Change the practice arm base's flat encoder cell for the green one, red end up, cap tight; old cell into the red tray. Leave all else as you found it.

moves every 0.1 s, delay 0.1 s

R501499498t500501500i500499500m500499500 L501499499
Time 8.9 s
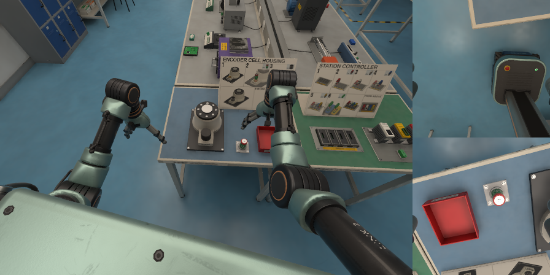C557 R558654360500600500403500523126t500425646i512574647m488574647e553605281 L442654348500600500597500477126t500575645i512426647m488426647e419623277

R502500496500502500500t500509500i500491500m500491500
R504502493500505500500t500512500i500488500m500488500
R509506486500511500500t500511499i500489499m500489499
R515510479500518500500t500508499i500490499m500490499
R521515470500526500500t500506500i500489500m500489500
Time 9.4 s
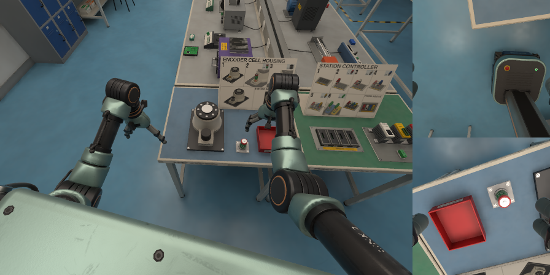C557 R562657355500600500408500538103t500439645i512559647m488559647e554610276 L442654348500600500597500477126t500575645i512426647m488426647e419623277

R526519463500533500500t500506500i500488500m500488500
R528522458500537500500t500506500i500488500m500488500
R529522457500538500500t500507500i500489500m500489500
R527520461500535500500t500508500i500495500m500495500
R522516468500529500500t500509500i500496500m500496500
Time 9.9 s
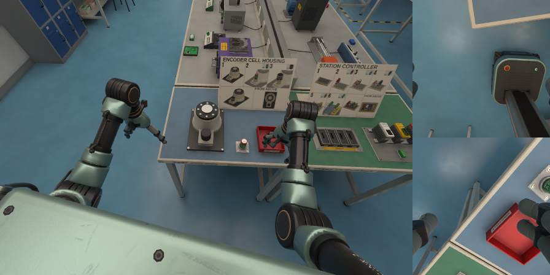C557 R575668336500600500448500585077t500449646i512543647m488543647e559624259 L442654349500600500597500477126t500575645i512426647m488426647e419623277

R516511477500521500500t500509500i500498500m500498500 L500499499
R510507485500514500500i500491499m500491499
R505504492500507500500t500500499i500499500m500499500
R502501496t500506500i500497500m500497500
Rt500501500i500503500m500503500
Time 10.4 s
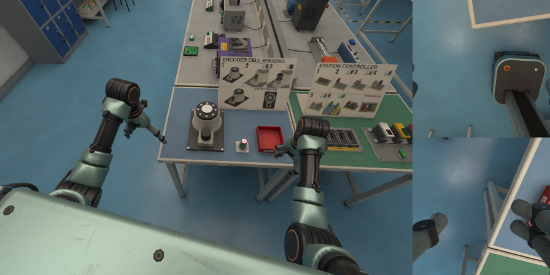C557 R580672329500600501469499595065t500457645i512538646m488538646e562627252 L442654349500600500597500477126t500575645i512426647m488426647e419623277

R500499499499500500500i500503500m500503500
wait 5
R501499498
hold
R501499498
hold
R500499498
B500500501
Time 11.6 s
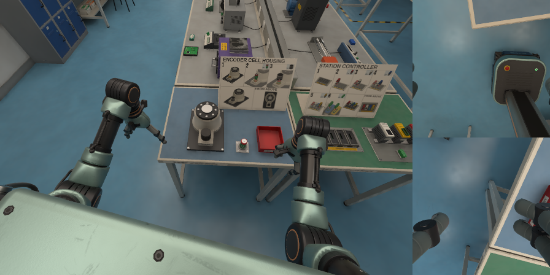C557 R580672329500600500469500595066t500458645i512541646m488541646e563627252 L442654349500600500597500477126t500575645i512426647m488426647e419623277

B502499507
B506497519
B510495532
B514494544
B517492555
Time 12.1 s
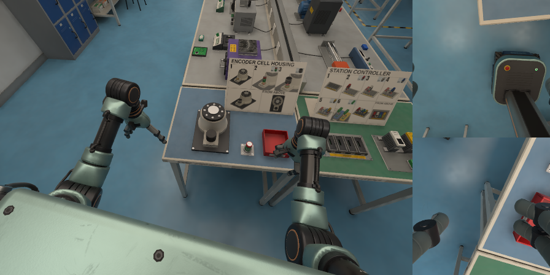C557 R580672329500600500469500595066t500458645i512541646m488541646e563627253 L442654349500600500597500477126t500575645i512426647m488426647e419623278

B520491563
B522490570
B525490577
B525490578
B525490579
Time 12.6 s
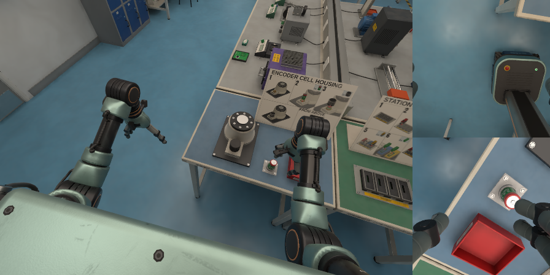C557 R580672329500600500469500595066t500458645i512541646m488541646e562627252 L442654349500600500597500477126t500575645i512426647m488426647e419623277

B525490579
B523490574
B522490569
B519492559
B515493549
